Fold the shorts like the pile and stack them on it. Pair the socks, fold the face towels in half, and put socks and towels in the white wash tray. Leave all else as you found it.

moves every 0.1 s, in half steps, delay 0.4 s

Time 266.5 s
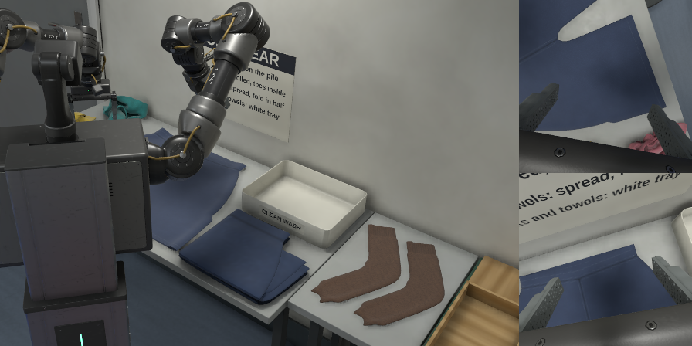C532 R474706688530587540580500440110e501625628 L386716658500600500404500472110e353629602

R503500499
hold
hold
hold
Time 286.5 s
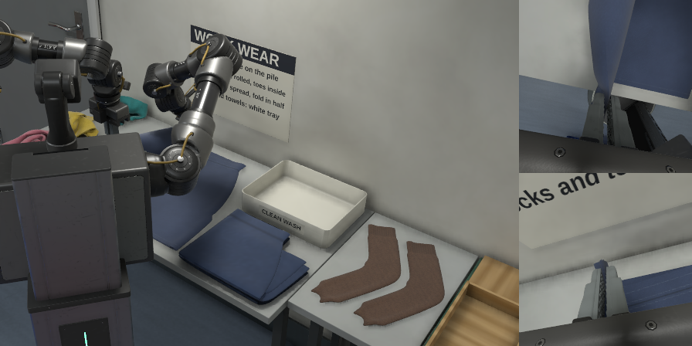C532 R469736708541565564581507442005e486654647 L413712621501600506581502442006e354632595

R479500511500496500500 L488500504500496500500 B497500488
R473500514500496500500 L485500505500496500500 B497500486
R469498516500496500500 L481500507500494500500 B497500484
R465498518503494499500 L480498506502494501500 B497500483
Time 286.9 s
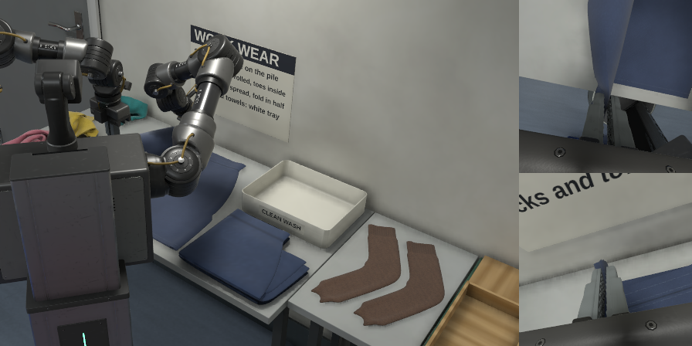C532 R472736707541565564580508440005e487655645 L415712621502600506580502440006e354632595

R460500523501494498500 L476498509500494500500 B496500482
R455500524500492500500 L476500509500494500500 B495500481
R452498524500492500500 L473500509500492500500 B495500479
R448498527502492501500e460500508 L470500510500492500500 B495500477
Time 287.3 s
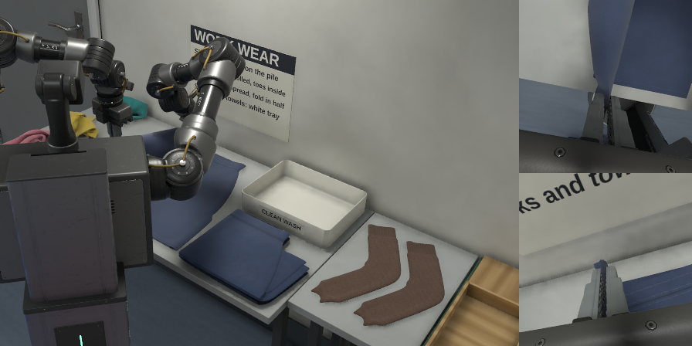C532 R474735706542565564579508439005e488655642 L416712621502600506580503440006e355632597

R445500528502492501500 L470498510500492500500 B496500477
R442500530500492500500 L467500512500492500500 B495500476
R438500532500490500500 L466500514500490500500 B495500476
R438498532500490500500 L467500512500490500500 B494500475
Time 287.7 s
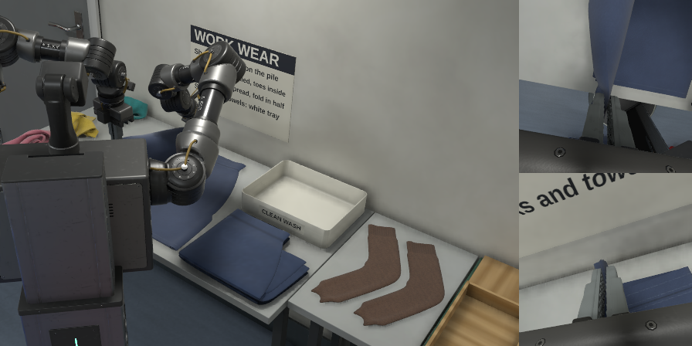C532 R476735705543565563579508439005e488656637 L417712621502600506579502439006e355632599

R435498533502490501500 L465498511500490500500 B495500474
R433500532502490501500 L465498511499490502500 B494500474
R432500534500490500500 L462498512499490502500 B494500475
R431498535501488498500 L461500514500490500500 B494500474
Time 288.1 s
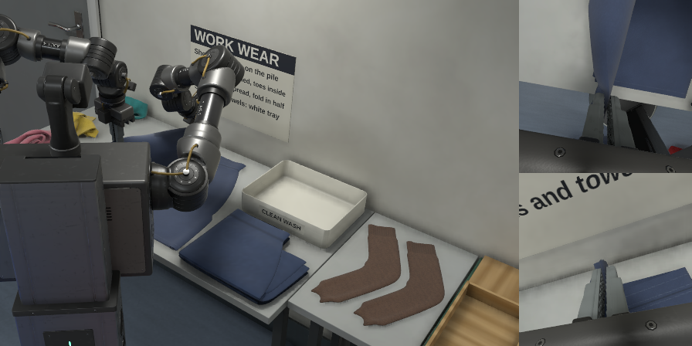C532 R477736705543565563578507438005e488658632 L417712621502600506579502439006e355633602

R430498534501488498500 L460498511502490501500 B495500474
R431500535502490501500 L461500514500490500500 B495500474
R431500535502490501500e445510509 L464500513500490500500 B495500476
R431500535502490501500e444510508 L462500512500488500500 B495500476
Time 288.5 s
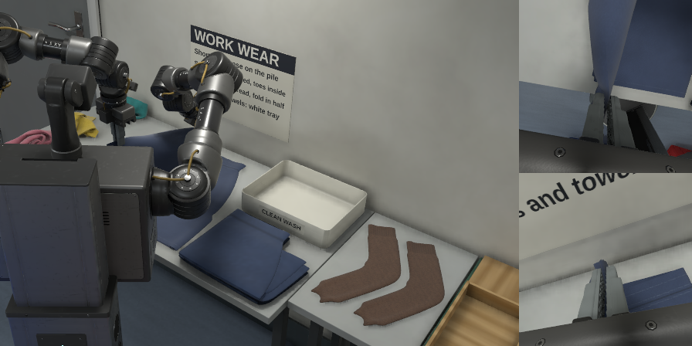C532 R477735704544564563578507438005e486660627 L418712621502600506578502438006e355633605

R432498534500488500500 L463498510500488500500 B495500476
R435498533500490500500 L463498510500490500500 B495500477
R438498532500490500500 L467500512500492500500 B495500478
R437500529502490501500 L467500512499492502500 B495500480
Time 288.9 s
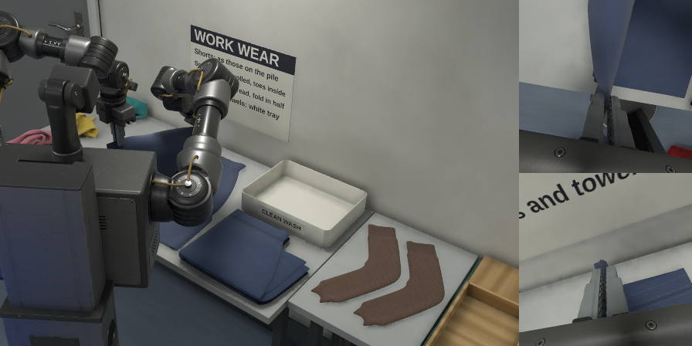C532 R477736705543565563578508438005e483663621 L417712621502600507579503438006e355633608

R440500529503490499500 L466500510499490502500 B496500480
R444498526501492498500 L467498508500490500500 B496500482
R447500526500492500500 L471500508500492500500 B496500483
R448500524500492500500 L471500508500492500500 B496500485
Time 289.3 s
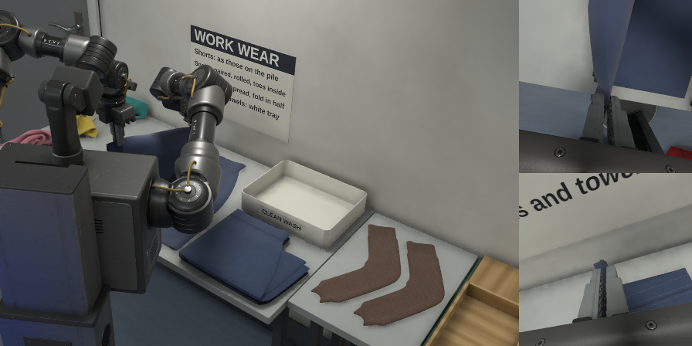C532 R476736705543565563579508439005e479666616 L417712621502600506579502438006e354634611

R454498521502492501500 L474500505500494500500 B497500486
R458498519502494501500 L475498506500494500500 B498500488
R462500516500494500500 L478498505500494500500 B498500490
R464502516500494500500 L481498505500494500500e484494495 B498500492
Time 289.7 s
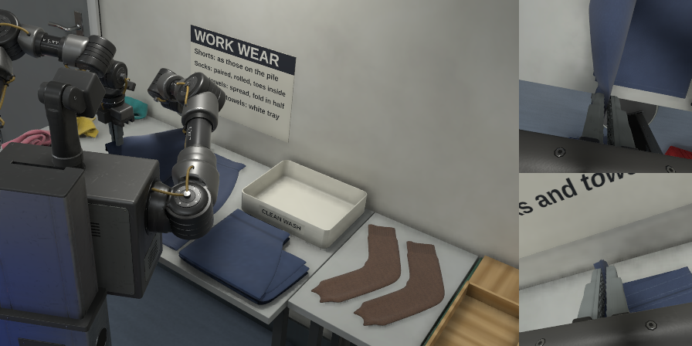C532 R475736706543565563579507439005e475670613 L416712621502600506579502439006e354634613

R468500513 L483500504500496500500 B499500494
R476498509503498499500 L487498502500496500500 B499500495
R481498507501496498500 L490500501
R487500506 L491500499500498500500
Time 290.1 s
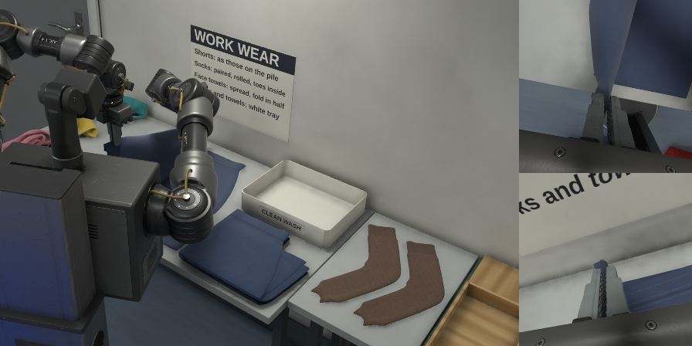C532 R473736706541565564580508440005e471673610 L415712621502600506580502440006e352634614

R488498504 L492500498
R486500503 L494500499500498500500
hold
L500498500
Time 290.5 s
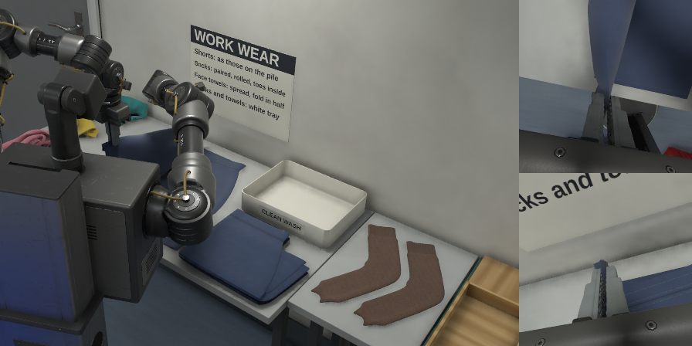C532 R470735707541564565581507441005e468675610 L414712621502600506581502441006e351634614

hold
R503500499
hold
hold
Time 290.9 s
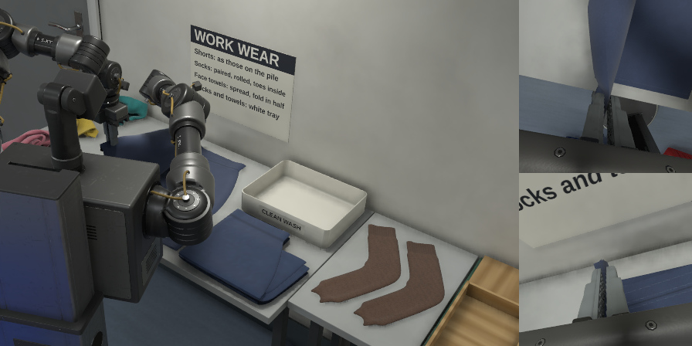C532 R468736708541564565581507441005e466676610 L413712621502600506581502442006e350634614

hold
hold
Le501512510
Le502524520
R501500498 L503500499e506532525
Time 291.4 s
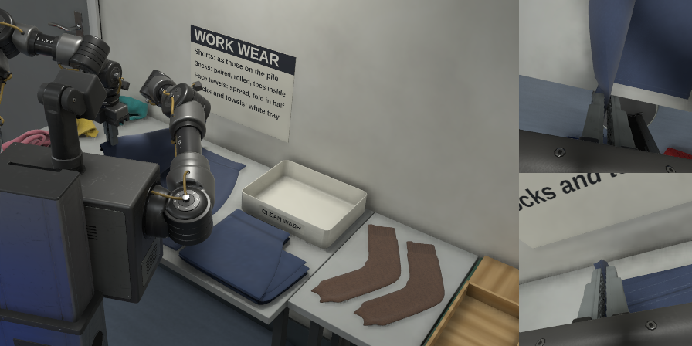C532 R469736707541564565581507441005e466676610 L413712621502600506581502442006e350634614

R512502491 L520504487499500502500e527530521
R525504482501500503500e554486500 L541510471
R534504479501500506500 L556514459498500503500
R535506477501500506500 L558516458498500503500
R532508478 L551520456498500503500
